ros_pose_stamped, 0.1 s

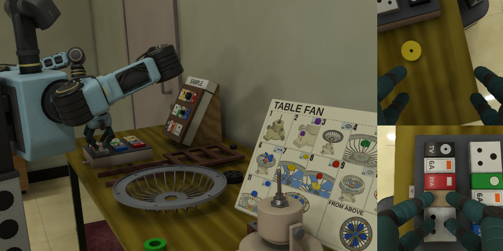R 290 97 76, 11 39 -91, 97 -26 0, 13, tips 19 -14 131, 19 14 131, -19 14 131, -19 -14 130. L 352 346 152, -13 -23 -97, -87 50 0, 78, tips 19 47 131, 19 -47 131, -19 -47 131, -19 47 131. Base. Camera -400 -1302 481, 60 77 -23, 78 -63 -6
right_pose: {position: {x: 0.2895, y: 0.0971, z: 0.0765}, orientation: {x: -0.776, y: -0.595, z: -0.168, w: 0.126}}
right_gripper: {position: 0.0127}
right_thumb: {thumb_x: 0.0187, thumb_y: -0.0145, thumb_z: 0.1313}
right_index: {index_x: 0.0186, index_y: 0.0144, index_z: 0.1310}
right_middle: {middle_x: -0.0186, middle_y: 0.0145, middle_z: 0.1306}
right_ring: {ring_x: -0.0186, ring_y: -0.0142, ring_z: 0.1304}
left_pose: {position: {x: 0.3524, y: 0.3458, z: 0.1525}, orientation: {x: 0.496, y: -0.858, z: 0.067, w: 0.114}}
left_gripper: {position: 0.0780}
left_thumb: {thumb_x: 0.0190, thumb_y: 0.0474, thumb_z: 0.1311}
left_index: {index_x: 0.0186, index_y: -0.0468, index_z: 0.1309}
left_middle: {middle_x: -0.0186, middle_y: -0.0473, middle_z: 0.1310}
left_ring: {ring_x: -0.0186, ring_y: 0.0469, ring_z: 0.1313}
base: {forward: 0.0000, left: 0.0000, turn_left: 0.000}

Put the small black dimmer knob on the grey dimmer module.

right_pose: {position: {x: 0.2890, y: 0.0963, z: 0.0622}, orientation: {x: -0.776, y: -0.595, z: -0.165, w: 0.126}}
right_thumb: {thumb_x: 0.0187, thumb_y: -0.0148, thumb_z: 0.1315}
right_index: {index_x: 0.0186, index_y: 0.0150, index_z: 0.1312}
right_middle: {middle_x: -0.0186, middle_y: 0.0151, middle_z: 0.1316}
right_ring: {ring_x: -0.0186, ring_y: -0.0143, ring_z: 0.1316}
left_pose: {position: {x: 0.3532, y: 0.3457, z: 0.1521}, orientation: {x: 0.496, y: -0.858, z: 0.066, w: 0.114}}
left_gripper: {position: 0.0784}
left_thumb: {thumb_x: 0.0190, thumb_y: 0.0475, thumb_z: 0.1311}
left_index: {index_x: 0.0186, index_y: -0.0471, index_z: 0.1309}
left_middle: {middle_x: -0.0186, middle_y: -0.0474, middle_z: 0.1311}
left_ring: {ring_x: -0.0186, ring_y: 0.0463, ring_z: 0.1313}
